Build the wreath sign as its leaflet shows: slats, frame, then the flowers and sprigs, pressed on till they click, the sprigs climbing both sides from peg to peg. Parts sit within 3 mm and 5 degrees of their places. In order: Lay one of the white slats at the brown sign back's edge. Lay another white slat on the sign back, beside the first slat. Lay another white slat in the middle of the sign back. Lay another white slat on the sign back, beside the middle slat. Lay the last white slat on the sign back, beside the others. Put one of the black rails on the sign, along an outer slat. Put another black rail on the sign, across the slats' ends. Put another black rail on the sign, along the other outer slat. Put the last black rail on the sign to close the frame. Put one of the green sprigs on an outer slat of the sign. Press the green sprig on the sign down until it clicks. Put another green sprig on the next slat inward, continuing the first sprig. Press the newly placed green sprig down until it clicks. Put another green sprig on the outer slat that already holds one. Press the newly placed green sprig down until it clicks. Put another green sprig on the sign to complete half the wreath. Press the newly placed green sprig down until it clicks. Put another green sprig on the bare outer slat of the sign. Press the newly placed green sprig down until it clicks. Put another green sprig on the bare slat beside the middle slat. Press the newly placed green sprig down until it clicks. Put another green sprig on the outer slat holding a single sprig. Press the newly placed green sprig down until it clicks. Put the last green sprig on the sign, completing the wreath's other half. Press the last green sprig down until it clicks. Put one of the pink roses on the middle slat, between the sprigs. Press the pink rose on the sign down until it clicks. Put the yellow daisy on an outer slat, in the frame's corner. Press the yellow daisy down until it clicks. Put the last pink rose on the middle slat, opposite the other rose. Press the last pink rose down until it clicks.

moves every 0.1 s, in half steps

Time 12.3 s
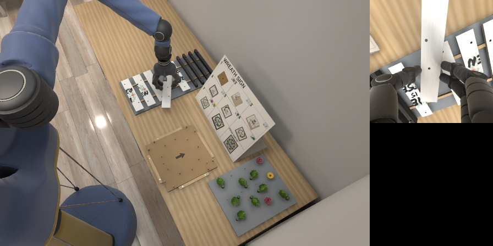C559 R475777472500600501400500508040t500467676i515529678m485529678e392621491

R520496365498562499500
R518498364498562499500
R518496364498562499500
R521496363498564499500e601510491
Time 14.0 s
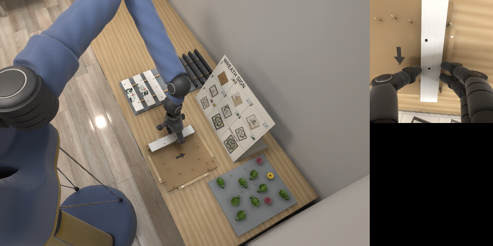C559 R486782403500600499455501589040t500467676i515529678m485529678e446633483

R497508503
R499508504502500501500
R499508502
R498508499
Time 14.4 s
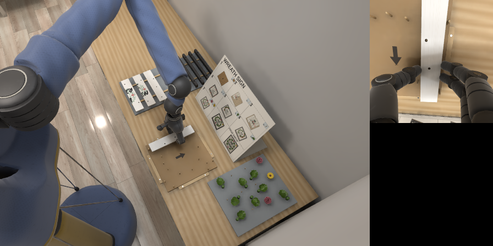C559 R486784404499600500455499589040t500467676i515529678m485529678e447634482

R497508497
R497508497
R499508497
R498508499
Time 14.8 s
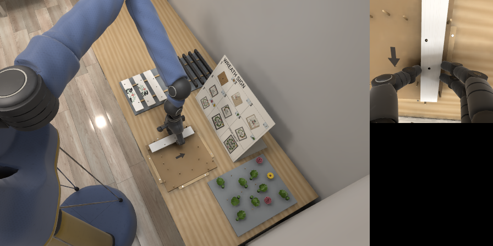C559 R486786404499600500455499589040t500467676i515529678m485530678e447636482

R498508499
R499508497
R499504497
R499496497
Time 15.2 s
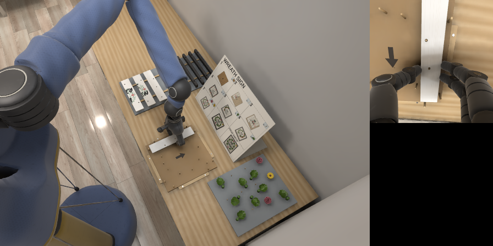C559 R486788404499600501455499589040t500467676i515529678m485530678e447638482

hold
R498498499
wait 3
Rt500513497i500490498m500491498
Rt500506499i500496499m500496499
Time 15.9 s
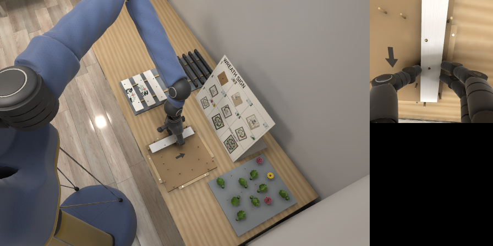C559 R486788404499600501455499589040t500467676i515530678m485530678e447637482

Rt500499500i500501500m500501500
Rt500498500i500502500m500502500
Rt500497500i500503500m500503500
hold
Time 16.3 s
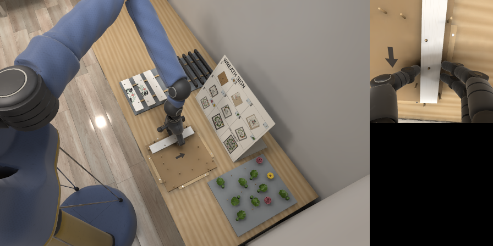C559 R486788404499600500455499589046t500464676i515532678m485532678e447637482

hold
hold
R499496497m500501500
R499476497
R499448497t500501500i500501500m500502500
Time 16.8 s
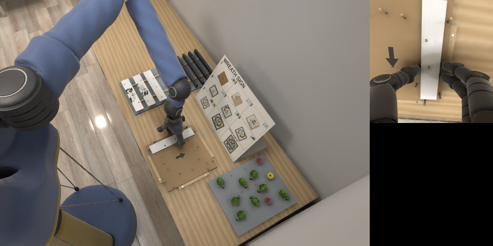C559 R486786404499600500455499589047t500463676i515533678m485533678e447636482

R492414504502498501500i500502500
R485394514500492500500
R459416545500474500500
R430458579500454500500
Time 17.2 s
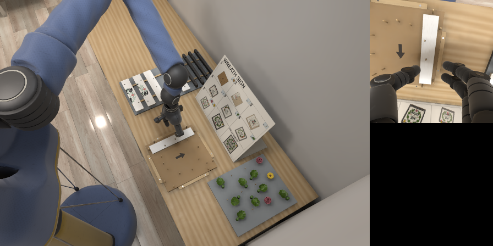C559 R483768408499600501447499585048t500464676i515535678m485534678e439620485

R411488600500444500500
R408496605500442500500
R410498604500440500500e335480516
R411498600500440500500e344480504
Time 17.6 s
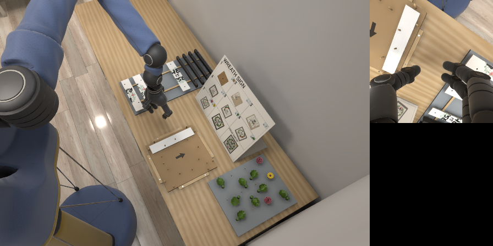C559 R464767430499600500417499556048t500464676i515535678m485535678e404614490

R411498600500440500500e347478495
R411498602503440499500t500499500
R410498604503442499500
R409498601500442500500
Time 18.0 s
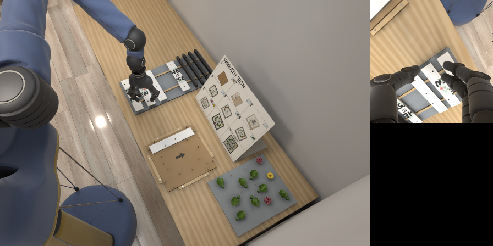C559 R446767452500600500401500516049t500463676i515535678m485535678e371610488

R411498602500442500500
R413496601500442500500
R421496591502448501500e413492469
R430498579502454501500e433492474
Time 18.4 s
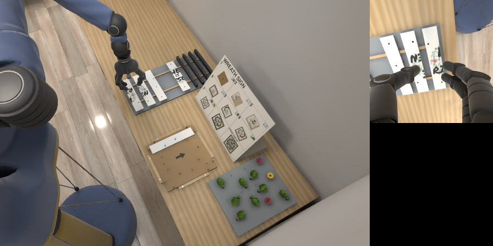C559 R428767473500600500403500475049t500463676i515535678m485535678e346608480

R444498561502464501500e464484483
R457498549500472500500e491472490
R475496529502482501500e505474498
R490496511e508490501
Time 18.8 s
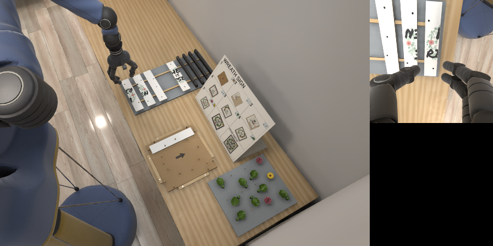C559 R419767484500600500411500454049t500463676i515535678m485535678e341603477

hold
hold
hold
hold
R499498496
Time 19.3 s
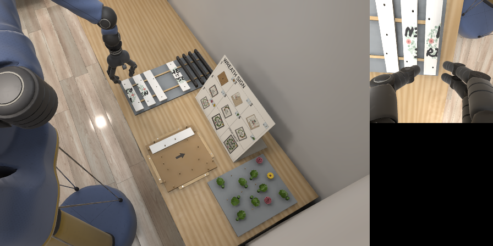C559 R418767484500600500411500454049t500463676i515535678m485535678e342603477

R501498496
hold
hold
hold
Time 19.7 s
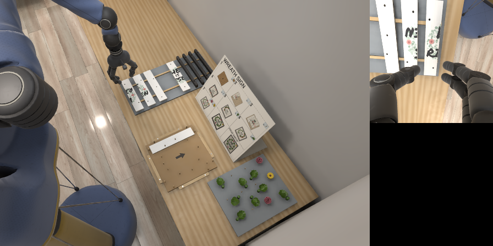C559 R419767484500600500411500454049t500463676i515535678m485535678e342603478

R507506481
R516516466
R523526453
R524528451
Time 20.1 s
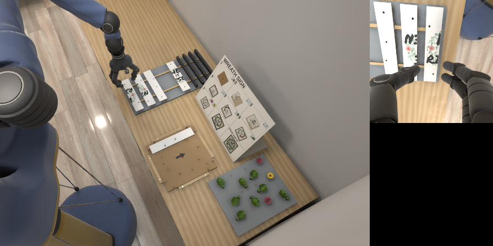C559 R422771478500600500411500454049t500463676i515535678m485535678e345607480

R520524456
R516518466
R507508479
hold
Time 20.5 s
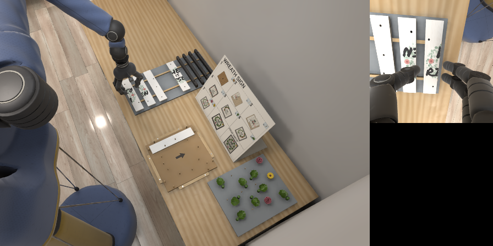C559 R426775472500600500411500454049t500463676i515535678m485535678e349612482

hold
hold
R497516497e511514506
R497536497497502501500
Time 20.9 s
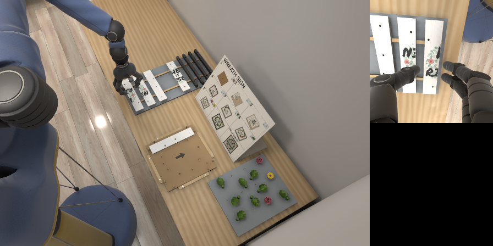C559 R425776471500600500411500454049t500463676i515535678m485535678e349613482

R499548496
R499544497
R497536497
R496524499
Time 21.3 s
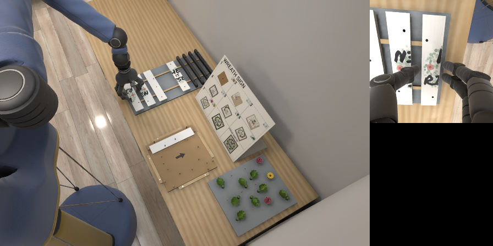C559 R425786471499600499411499455049t500463676i515535678m485535678e351621484

R497510497
R499502497
hold
hold
Rt500503500i500496500m500496500
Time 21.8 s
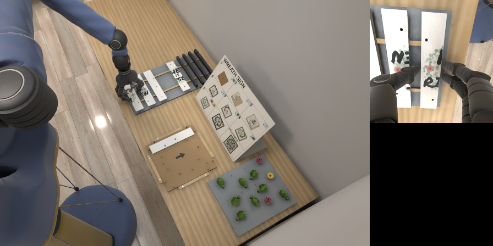C559 R425788471499600499411499455049t500464676i515535678m485535678e351622484

Rt500504500i500495500m500495500
Ri500495500m500495500
Rt500504500i500495500m500495500
Rt500502500i500498500m500498500
Rt500508498i500495498m500494498
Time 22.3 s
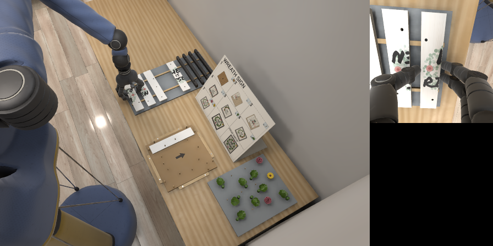C559 R425788471500600499411499455043t500465677i515530678m485530678e351622484

Rt500514496i500491497m500490497
Rt500517495i500489497m500489497
R497498497
Rm500489497
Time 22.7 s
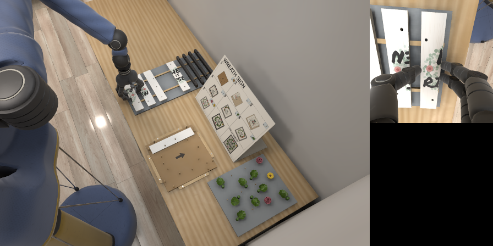C559 R425788471500600499411499455040t500466676i515529678m485529678e351622484

hold
R499490497i500489497
R499480497
R501462496502496501500
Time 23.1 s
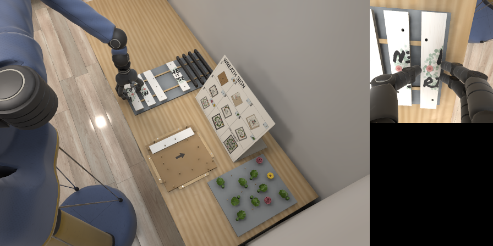C559 R425786471499600499411499455040t500466676i515529678m485529678e351621484

R510448484502490501500
R534458451500472500500e531484509
R562478416500452500500
R577494398499440502500
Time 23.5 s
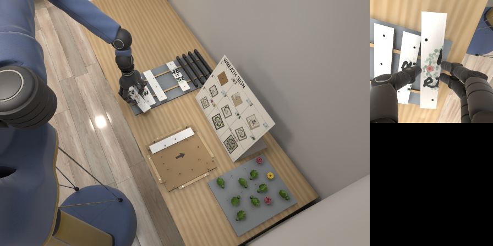C559 R434779459499600500425499434040t500466676i515529678m485529678e356618485

R579498397502438501500
R577498396502438501500e601554525
R575496397500440500500e609548522
R574496399501440498500e614548515
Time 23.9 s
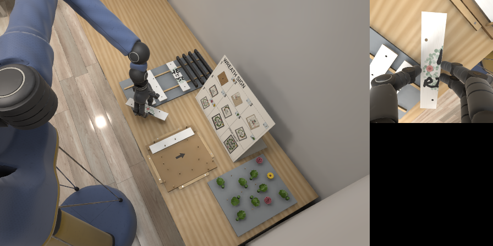C559 R451779438499600500461499408040t500466676i515529678m485529678e377629490

R572500398500440500500
R573496401500442500500
R574496399500442500500
R575496397502440501500
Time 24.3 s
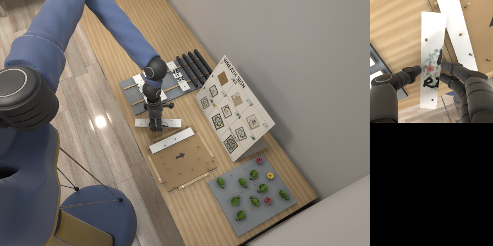C559 R467779417500600500503500400040t500466676i515529678m485529678e403640491

R575498397502438501500
R573498401501442498500e640546469
R566502411501452498500
R555506424500466500500
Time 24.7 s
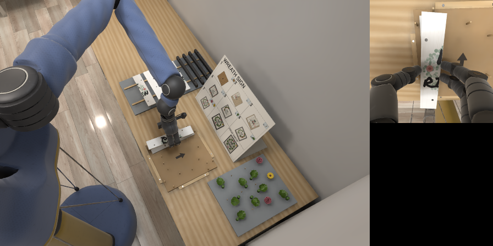C559 R482780397500600500540500409040t500466676i515529678m485529678e432649486

R540512440500482500500
R527510459
R512506479
hold
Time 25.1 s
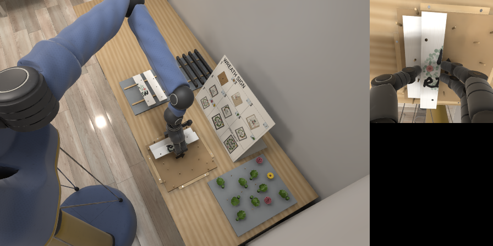C559 R487782390500600500545500411040t500466676i515529678m485529678e445655481

hold
R498496499
hold
R499498497
R499504497501498498500
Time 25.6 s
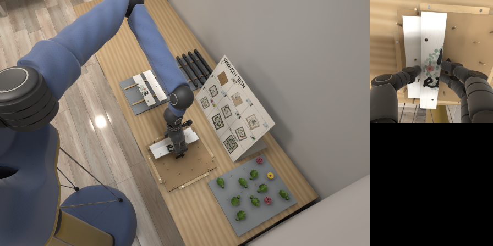C559 R487782390500600500545500410040t500466676i515529678m485529678e445655481

R499508496503498497500
R499508497503498497500
R499508497
R499508497
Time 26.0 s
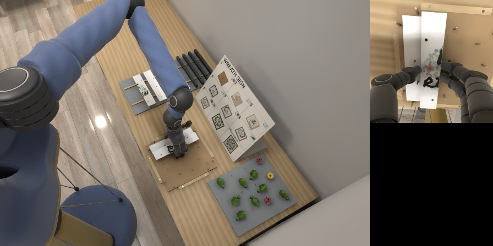C559 R487784390501600501546501411040t500466676i515529678m485529678e445657481

R499510497
R499510497
R499508497
R499508497
